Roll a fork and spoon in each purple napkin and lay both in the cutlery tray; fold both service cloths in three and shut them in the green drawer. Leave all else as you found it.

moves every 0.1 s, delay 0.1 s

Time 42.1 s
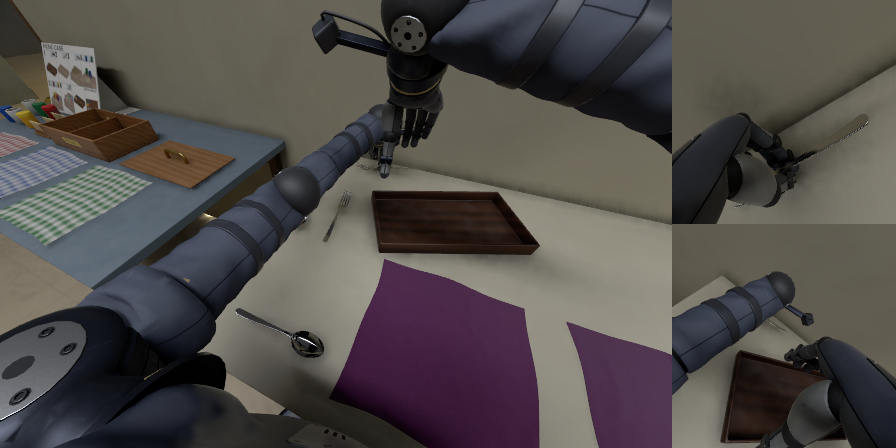C546 R527547344500600500539500592096t515488623i521606624m504606625r487607622l472604602e587515282 L540601420500600500470500405000t515458623i523449625m506448624r490460563l479461557e483561334 E523546

L499492498r500500497l500500498
L498493498t501496498i499503499m500502499l500500498
L499493498t500499500i499502500m500501500r500499498l500499498
L499493499l500499499
L499493499l500499500
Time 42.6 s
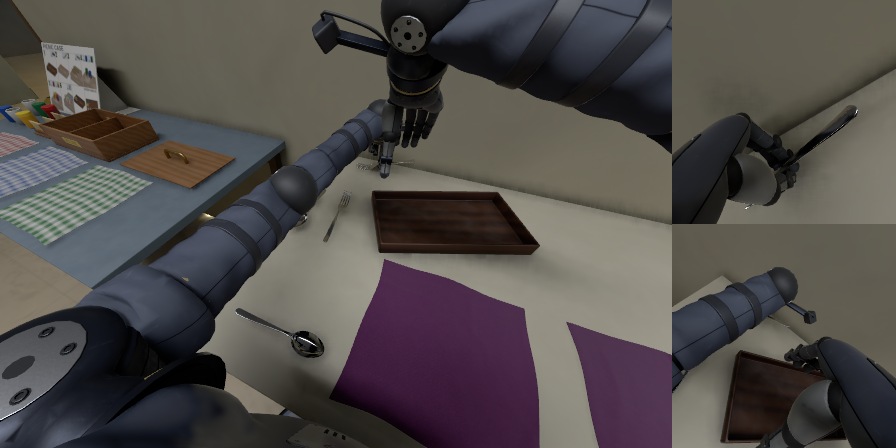C546 R527547344500600500539500592096t515488623i521606624m504606625r487607622l472604602e587515282 L540597419500600500470500405000t515458623i523449625m506448624r491460559l479460553e481561335 E523546

L498493498t501497499i500503499
L498493498t501496499r499499501
L498494499l500500501
L500496499
Lm500502499
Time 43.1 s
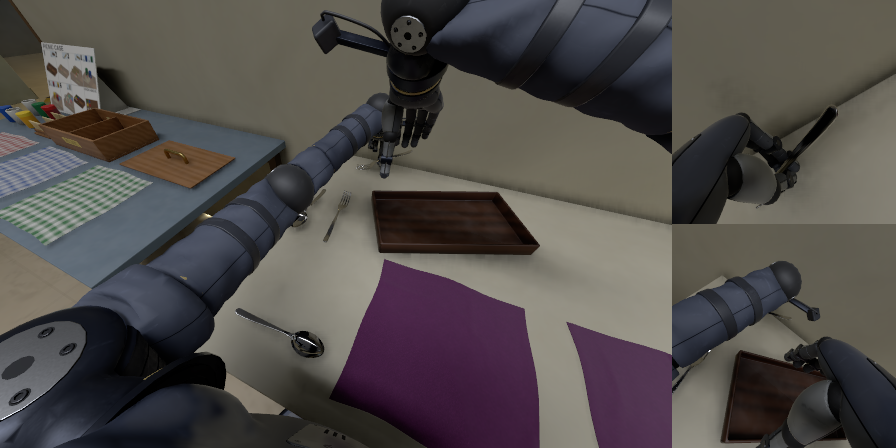C546 R527547344500600500539500592096t515488623i521606624m504606625r487607622l472604602e587515282 L539594419500600500470500405000t515458624i524450625m506448625r490458559l478459553e480560336 E523546

hold
hold
L500504501
L500509501
L500511501
